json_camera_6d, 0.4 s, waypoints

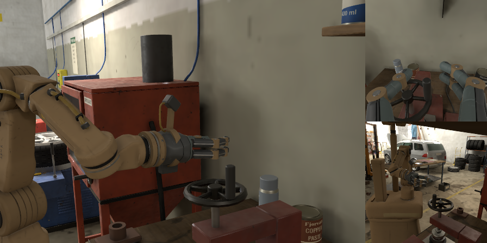R 58 40 658, 80 -4 59, 59 13 -79, 39, tips 0 -27 122, 10 26 123, -10 26 123. Camera 611, -3 -98 -18
{"arm": {"position": [0.058, 0.040, 0.658], "rotation": [0.042, -0.990, -0.132, 0.593, 0.131, -0.794], "gripper": 0.039, "thumb": [0.000, -0.027, 0.122], "index": [0.010, 0.026, 0.123], "middle": [-0.010, 0.026, 0.123]}}

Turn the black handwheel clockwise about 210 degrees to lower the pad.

{"arm": {"position": [0.078, 0.034, 0.675], "rotation": [0.041, -0.991, -0.131, 0.610, 0.129, -0.782], "gripper": 0.029, "thumb": [0.000, -0.022, 0.122], "index": [0.010, 0.021, 0.123], "middle": [-0.010, 0.021, 0.123]}}
